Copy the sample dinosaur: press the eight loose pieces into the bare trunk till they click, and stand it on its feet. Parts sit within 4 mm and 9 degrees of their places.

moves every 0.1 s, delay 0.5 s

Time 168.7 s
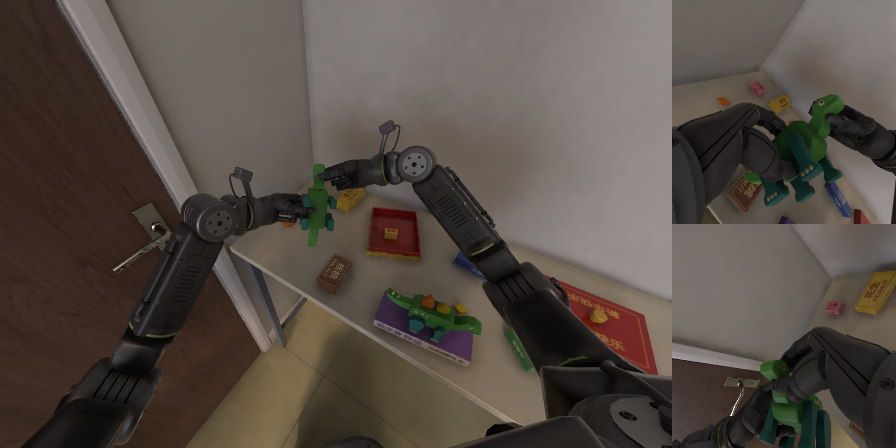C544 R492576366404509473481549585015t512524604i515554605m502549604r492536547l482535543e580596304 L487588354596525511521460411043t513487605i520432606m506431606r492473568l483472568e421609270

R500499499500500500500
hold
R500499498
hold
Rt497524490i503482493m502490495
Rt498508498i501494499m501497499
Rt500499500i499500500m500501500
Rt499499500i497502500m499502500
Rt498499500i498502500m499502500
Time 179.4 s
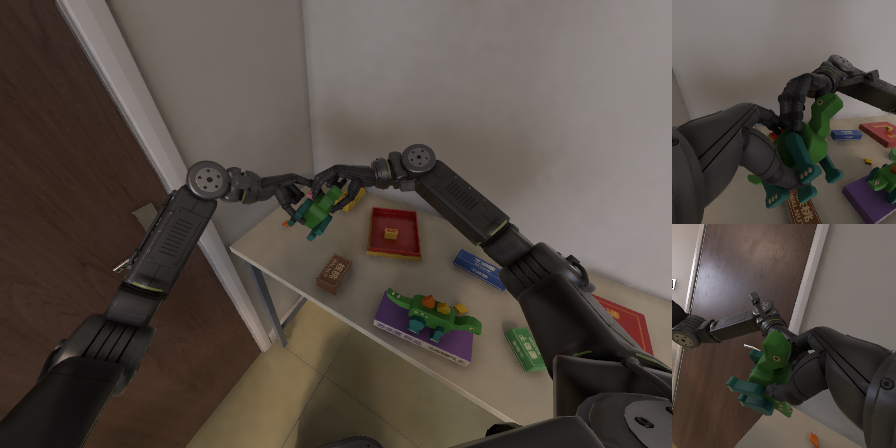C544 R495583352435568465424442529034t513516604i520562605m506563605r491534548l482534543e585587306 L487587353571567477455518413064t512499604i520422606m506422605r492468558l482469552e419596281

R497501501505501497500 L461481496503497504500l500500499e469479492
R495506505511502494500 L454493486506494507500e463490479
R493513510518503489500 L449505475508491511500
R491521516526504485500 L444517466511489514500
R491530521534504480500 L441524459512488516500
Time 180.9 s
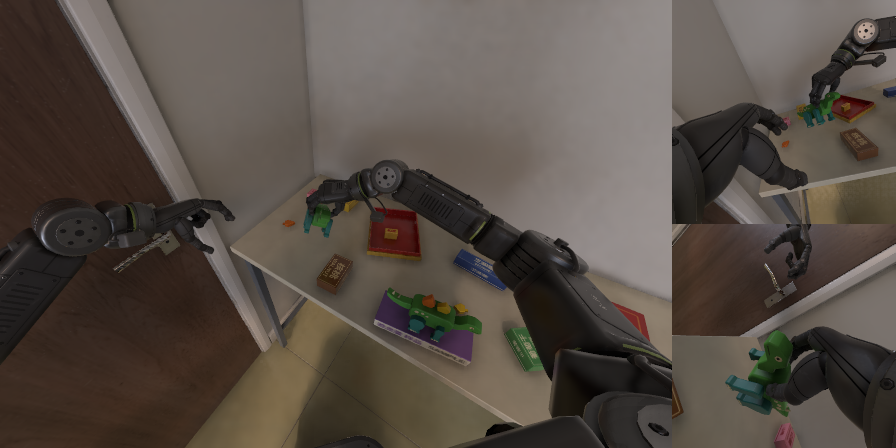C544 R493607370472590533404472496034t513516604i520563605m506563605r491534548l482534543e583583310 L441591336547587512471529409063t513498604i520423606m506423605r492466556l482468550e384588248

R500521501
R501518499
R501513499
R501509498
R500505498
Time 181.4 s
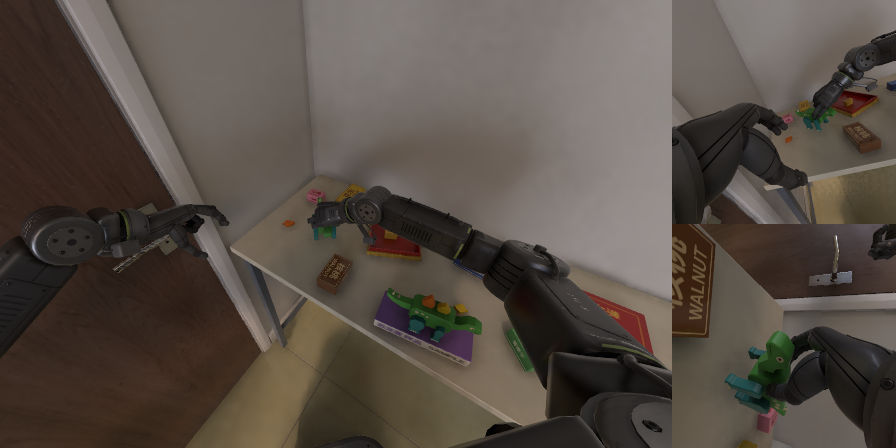C544 R493624378488575565401498483034t513516604i520563605m506563605r491534548l482534543e579588309 L439592335545588513471529409063t513498604i520423606m506423605r492466556l482468550e382587244

hold
hold
hold
hold
hold
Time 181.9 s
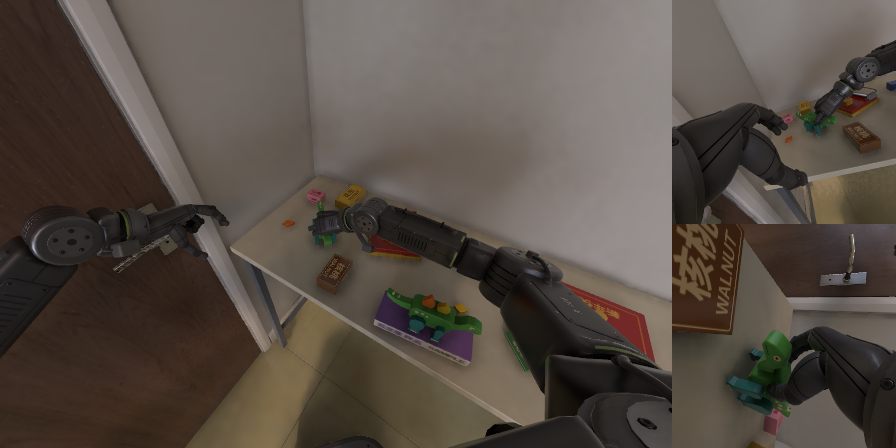C544 R493631379489573567401500483034t513516604i520563605m506563605r491534548l482534543e578591308 L439592335545588513471529409063t513498604i520423606m506423605r492466556l482468550e382587245

L501499500
hold
hold
L501500499
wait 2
Rt502520495i499490498m499490497
Rt501500500i500499500m500499500
Rt500499500i500501500m500501500
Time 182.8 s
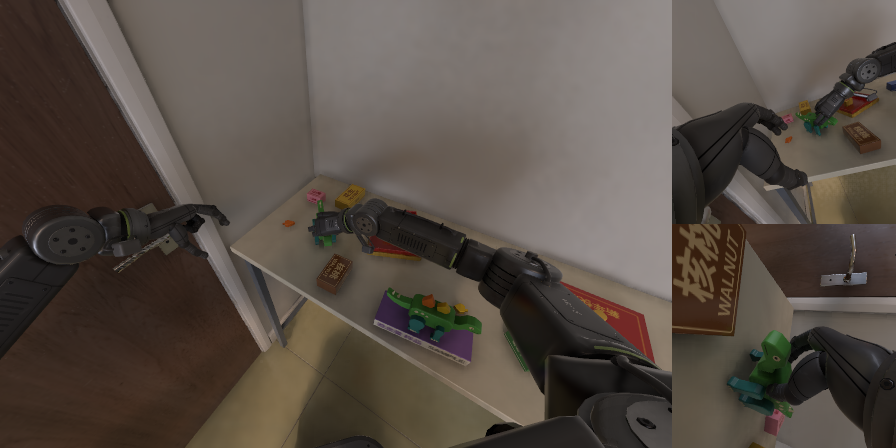C544 R493631379489573567401500483034t513516604i520563605m506563605r491534548l482534543e578591308 L440592335545588513471529409063t513498604i520423606m506423605r492466556l482468550e382587245

Rt500499500i500502500m500502500
Rt500499500i500502500m500502500
Rt500498500i500503500m500503500
Rt500492500i500508500m500508500r500500502l500500502
Rm500508500r500499503l500499503
Rt500495500i500504500m500504500l500499502
Rr500500505l500499504
R501498498r500500504
R501496496
R502491491t500501500r500500502l501500501
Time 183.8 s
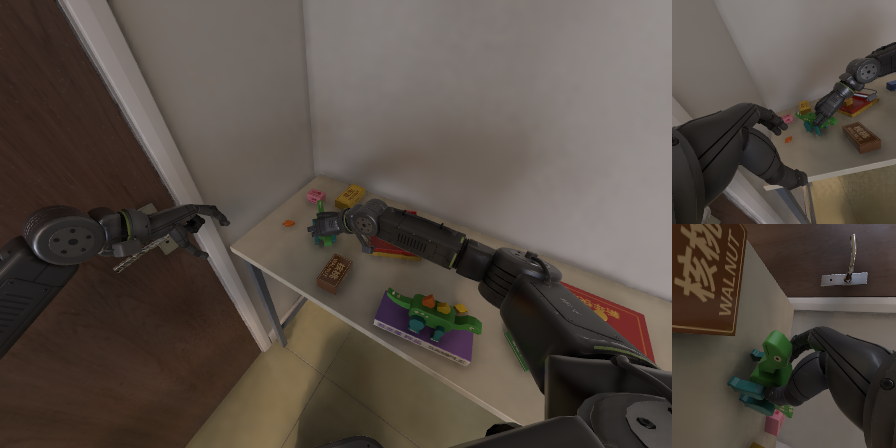C544 R493631379489573567401500483044t513511605i520568606m506568605r491534548l482534544e578591308 L440592335545588513471529409063t513498604i520423606m506423605r492466556l482468550e382587245

R503485485l501500501
R504478481498502502500
R505473478495505505500
R507471477489509509500
R510470478483514514500
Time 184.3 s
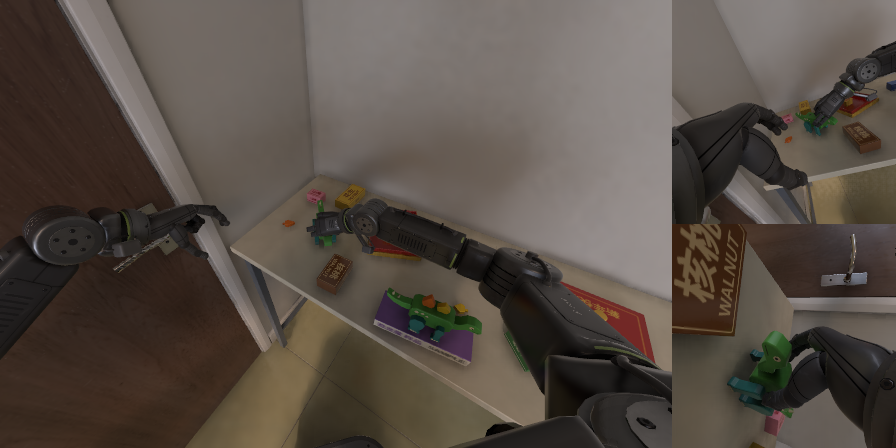C544 R493631379489573567401500483054t512506605i520572606m506572605r491534554l482533549e578591308 L440592335545588513471529409063t513498604i520423606m506423605r492466556l482468550e382587245

R515470481478519519500
R520471484475524522500
R527471487473527524500
R534473489472528524500
R541474490472529524500e533493478
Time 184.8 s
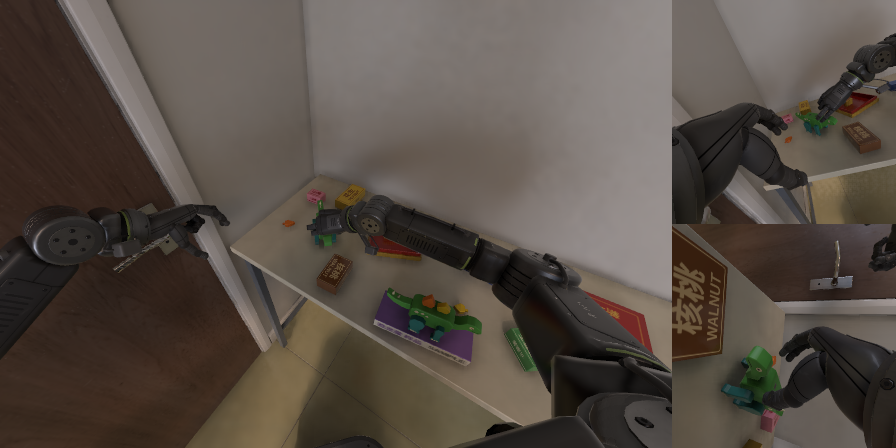C544 R495623372488575565401495488053t512506605i520572606m506572605r492534555l482533550e584590306 L440592335545588513471529409063t513498604i520423606m506423605r492466556l482468550e382587245

R547476489472530524500e537489474
R553478489472532523500
R559480488473533523500
R560483487475532521500
R558486487478530518500
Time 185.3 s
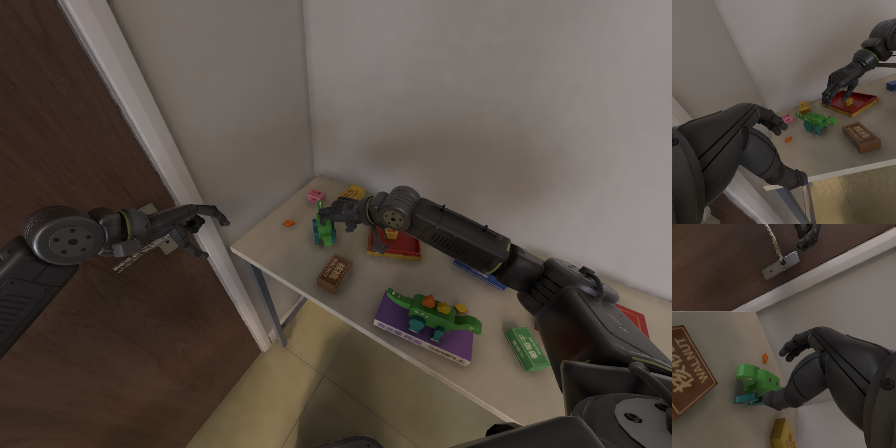C544 R503612365481589541408469525053t512506605i520572606m506572605r492534555l482533550e593590300 L440592335545588513471529409063t513498604i520423606m506423605r492466556l482468550e382587245

R549489488482524515500
R537492490487518510500
R524495493491512507500
hold
hold
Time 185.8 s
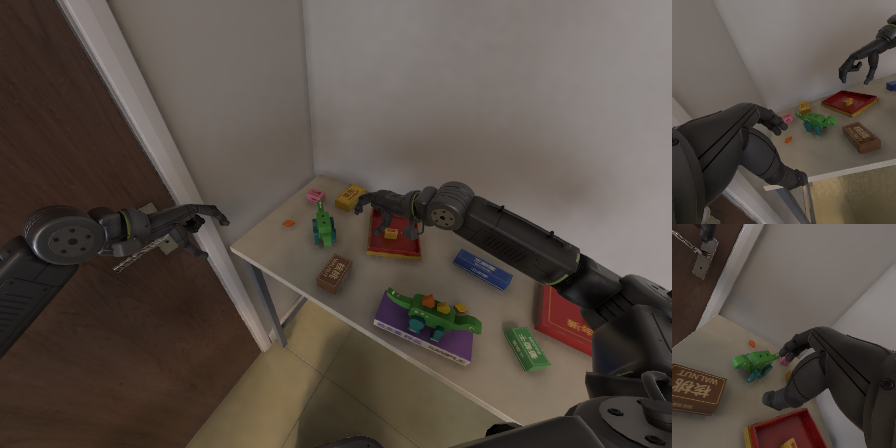C544 R523603360464592518442463572053t512506605i520572606m506572605r492534555l482533550e609583288 L440592335545588513471529409063t513498604i520423606m506423605r492466556l482468550e382587245

hold
L500499499
hold
hold
hold
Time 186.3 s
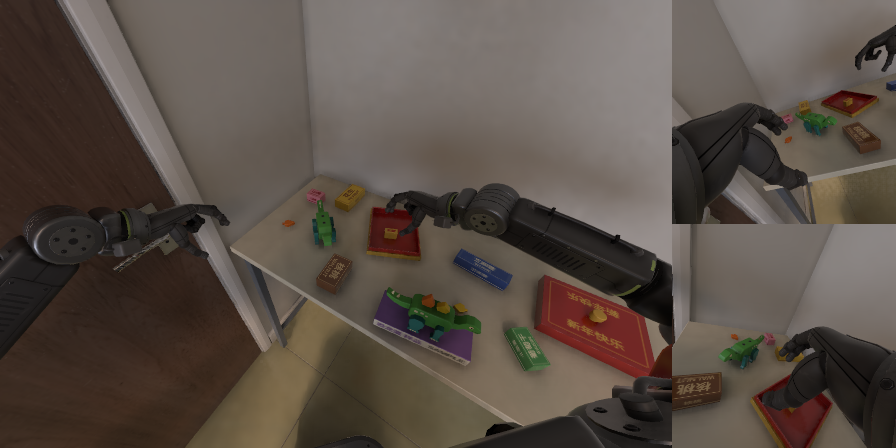C544 R537600357454588512468471590053t512506605i520572606m506572605r492534555l482533550e619574278 L439592335545588513471529409063t513498604i520423606m506423605r492466556l482468550e382587245

B500499497
B500497489
B500493477
B499489465
R503500499 B499485453
B498482443
B498479434
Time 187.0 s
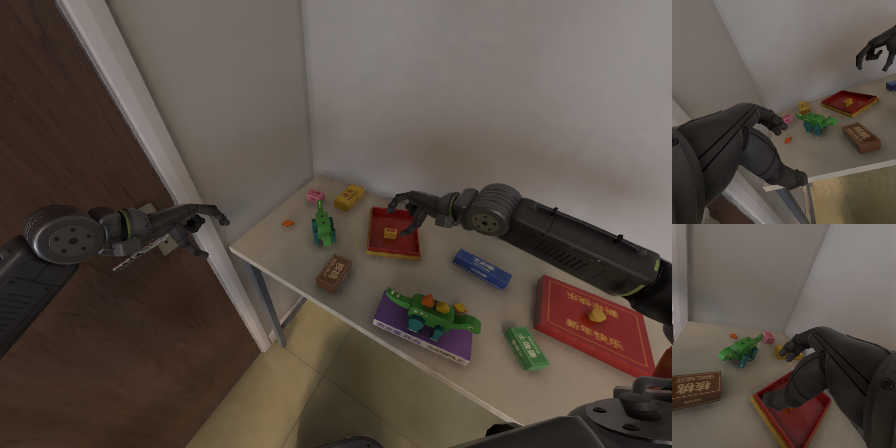C544 R538600356454588512468472590053t512506605i520572606m506572605r492534555l482533550e619573278 L440592335545588513471529409063t513498604i520423606m506423605r492466556l482468550e382587245

B498477428
B498476423
B497475420
B497475419
B498475420
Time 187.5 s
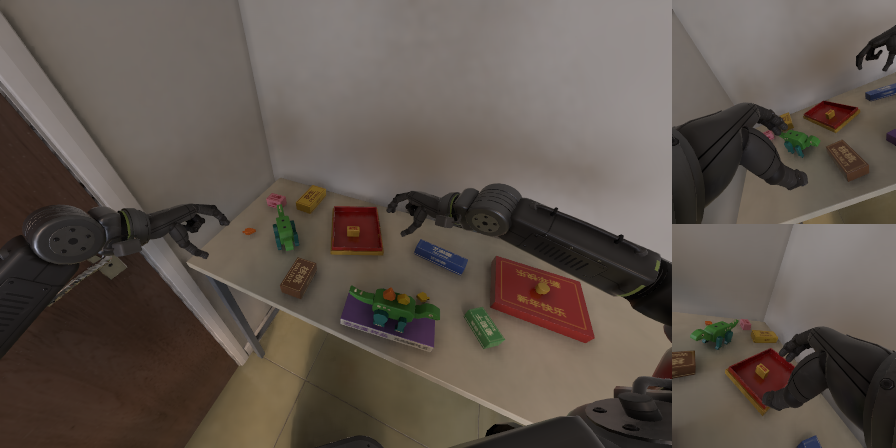C544 R538600356454588512468472590053t512506605i520572606m506572605r492534555l482533550e617573280 L440592335545588513471529409063t513498604i520423606m506423605r492466556l482468550e381587242

B498476423
B498477428
B498480436
B498483445
B499486455
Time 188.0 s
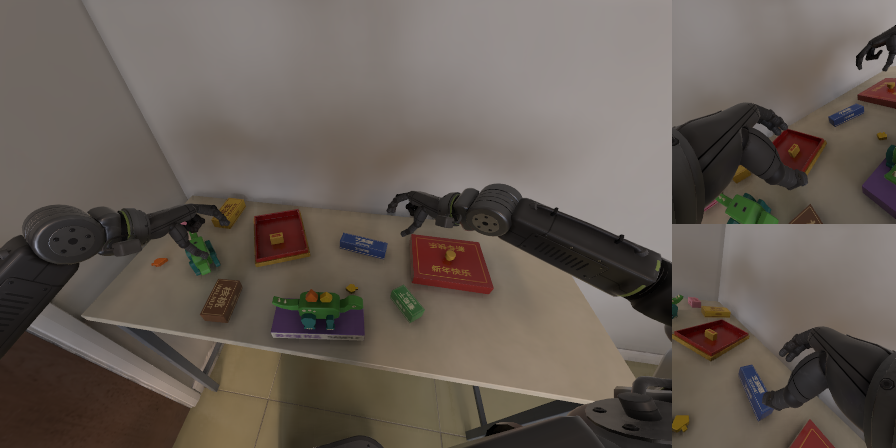C544 R538600356454588512468472590053t512506605i520572606m506572605r492534555l482533550e616573280 L440592335545588513471528409063t513498604i520423606m506423605r492466556l482468550e380587241

B499489466
B500493478
hold
hold
hold
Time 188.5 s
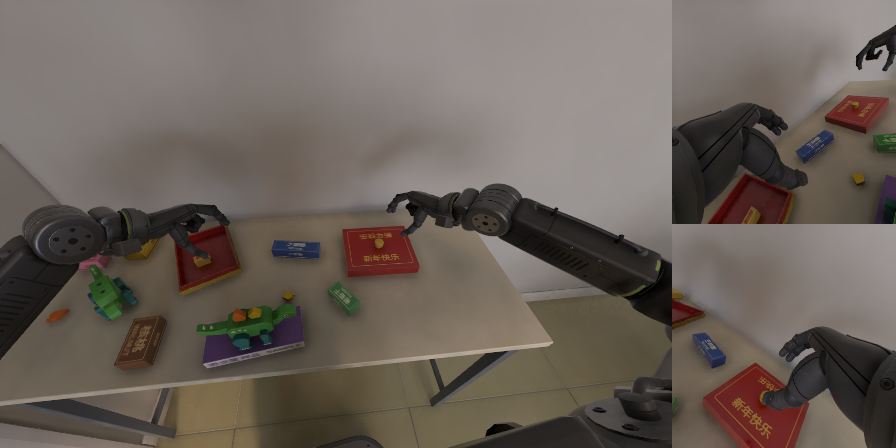C544 R537600356454588512468471590053t512506605i520572606m506572605r492534555l482533550e617573279 L439592335545588513471528409063t513498604i520423606m506423605r492466556l482468550e380587243

hold
hold
hold
hold
hold
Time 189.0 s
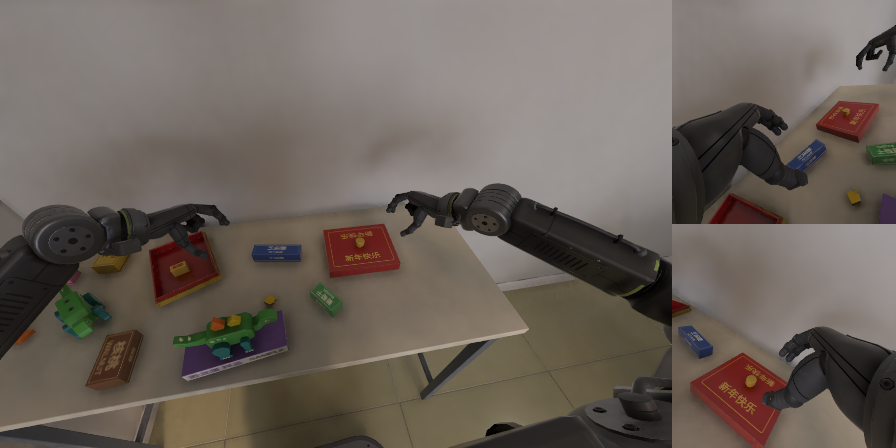C544 R537600356454588512468472590053t512506605i520572606m506572605r492534555l482533550e619573277 L439592335545588513471528409063t513498604i520423606m506423605r492466556l482468550e382587245

hold
Lm499501500
Lt500503500i499496500m499512497
Lt500507500i496492500m498527486
Lt500511499i494490498m500537467
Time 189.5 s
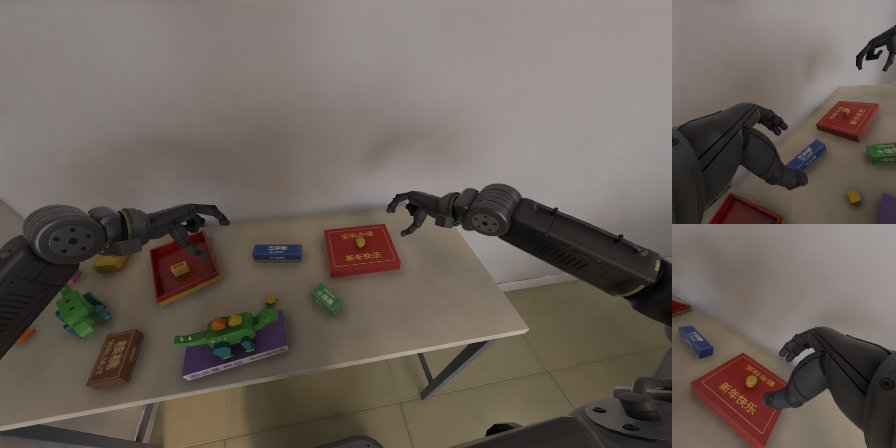C544 R537600356454588512468471590053t512506605i520572606m506572605r492534555l482533550e619573278 L439592335545588513471529409063t513498604i520423606m506423605r492466556l482468550e382587245

Lt500509499i494493498m501527463
Lt500506499
Li499497499
Li500497499m500501496
Lm500500498
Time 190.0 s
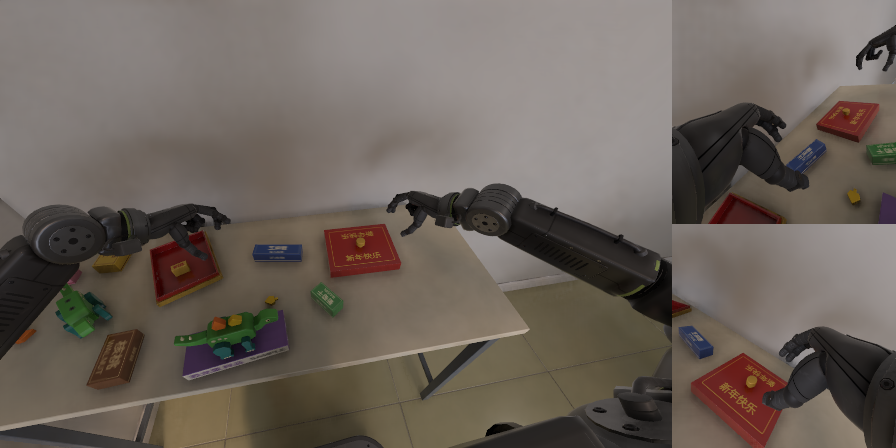C544 R538600356454588512468471590053t512506605i520572606m506572605r492534555l482533550e619573278 L440592335545588513471529409061t513503604i517416606m504444597r492466556l482468550e382587245

L500499500500501500500t500495501i500507501
L500499502501504501500t500489501i500512501
L500499507501509503500t500488501i500511501
L500499512502515505500t500487500i500511500
L501500517502521506500t500488500i500512500
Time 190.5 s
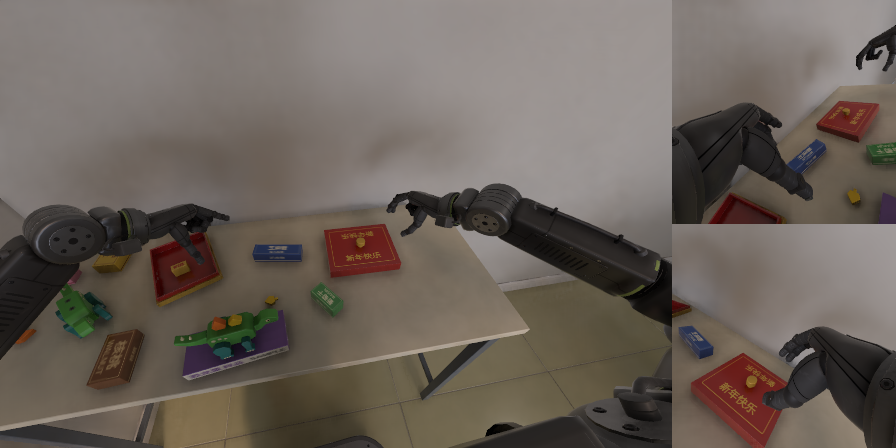C544 R538600356454588512468471590053t512506605i520572606m506572605r492534555l482533550e619573278 L440592335545588513471529409061t513511603i513412604m505464563r492466556l482468550e382587245

L502502521504527508500t500488500i500511500
L505504521505532509500t500495500i500503500e519492543
L506506521507535509500t501482497i501516497m500500498r500500498l500499498e517483543
L508509518508537509500t500499500i500503500m500500499r500500499l501500500e515475541
L508511515510537508500t500498500r500500501e515472539
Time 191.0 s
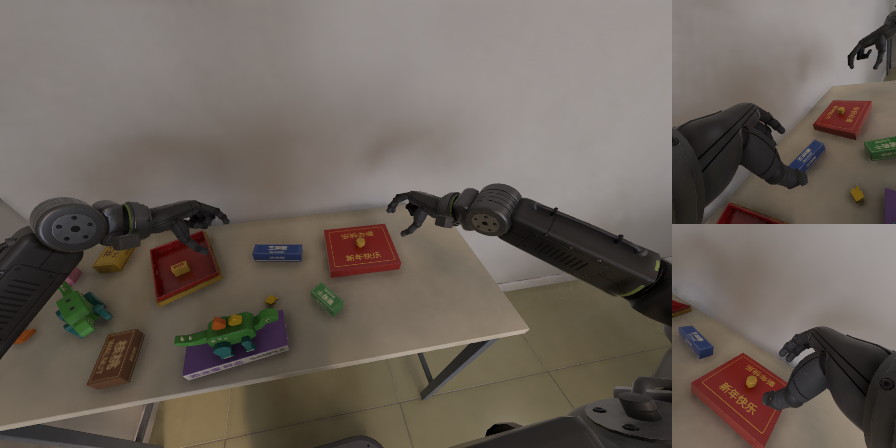C544 R538600356454588512468471590053t512506605i520572606m506572605r492534555l482533550e619573278 L439592338543590509460528413038t513496604i513427605m505463563r492466556l482468550e384587249

L509514512511537508500m500500501r500500501l500500501e516471536
L510517508512537508500e518473534
L511521503513538507500e518476529
L512525497514538507500e517479525
L514531490515538507500e514483520
